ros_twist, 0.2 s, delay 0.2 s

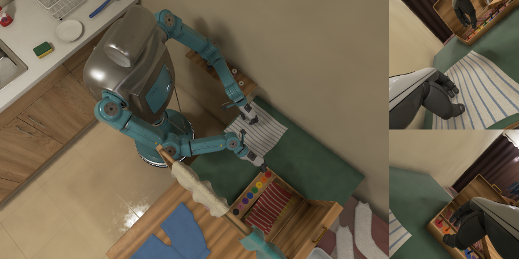R 704 -112 894, 30 -6 -95, 93 -19 30, 30, tips 15 25 124, 21 69 125, 4 69 125. L 568 117 842, 6 -1 -100, -98 19 -6, 26, tips 15 -27 124, 21 -68 125, 4 -68 125. Base. Camera 614 -485 2226, -19 30 -94, 91 42 -6

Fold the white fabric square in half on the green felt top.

right_twist: {linear: {x: -0.120, y: 0.065, z: -0.032}, angular: {x: 0.09, y: 0.32, z: 0.08}}
right_gripper: {position: 0.039}
right_thumb: {thumb_x: 0.000, thumb_y: -0.013, thumb_z: 0.000}
right_index: {index_x: 0.000, index_y: 0.005, index_z: 0.000}
right_middle: {middle_x: 0.000, middle_y: 0.005, middle_z: 0.000}
left_twist: {linear: {x: 0.105, y: 0.019, z: 0.020}, angular: {x: -0.01, y: 0.06, z: 0.08}}
left_gripper: {position: 0.038}
left_thumb: {thumb_x: 0.000, thumb_y: 0.012, thumb_z: 0.000}
left_index: {index_x: 0.000, index_y: -0.015, index_z: 0.000}
left_middle: {middle_x: 0.000, middle_y: -0.015, middle_z: 0.000}
cmd_vel: {linear: {x: 0.000, y: 0.000}, angular: {z: 0.00}}
